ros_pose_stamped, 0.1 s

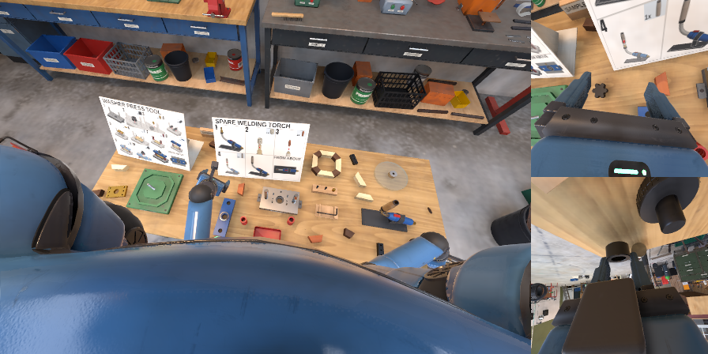R 234 -672 51, -17 -62 -76, 97 -26 0, 38. L 422 282 138, 63 13 -76, -21 -92 -33, 94. Base. Camera 91 10 916, 43 7 -90, 17 -99 0
right_pose: {position: {x: 0.2345, y: -0.6724, z: 0.0511}, orientation: {x: 0.746, y: 0.571, z: -0.272, w: 0.209}}
right_gripper: {position: 0.0382}
left_pose: {position: {x: 0.4220, y: 0.2822, z: 0.1380}, orientation: {x: -0.926, y: 0.156, z: -0.321, w: 0.122}}
left_gripper: {position: 0.0940}
base: {forward: 0.0000, left: 0.0000, turn_left: 0.000}

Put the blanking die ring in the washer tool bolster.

right_pose: {position: {x: 0.2357, y: -0.6693, z: 0.0748}, orientation: {x: 0.746, y: 0.570, z: -0.272, w: 0.209}}
right_gripper: {position: 0.0007}
left_pose: {position: {x: 0.4222, y: 0.2823, z: 0.1379}, orientation: {x: -0.926, y: 0.156, z: -0.321, w: 0.122}}
base: {forward: 0.0001, left: 0.0000, turn_left: 0.000}
